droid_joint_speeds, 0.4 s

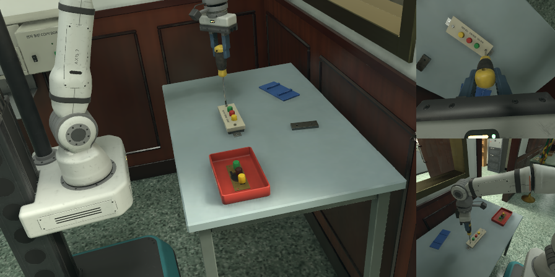R joints -15 13 95 0 72 -21, 534 125 969, 0 0 -100, -59 81 0, 31. Torso joints 320. Base. Camera 240 -1089 1414, 15 84 -51, 96 -24 -12

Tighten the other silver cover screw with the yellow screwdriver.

[-0.01, -0.02, 0.03, 0.00, -0.01, -2.14, 0.80, 0.000, 0.000, 0.000, 0.000]
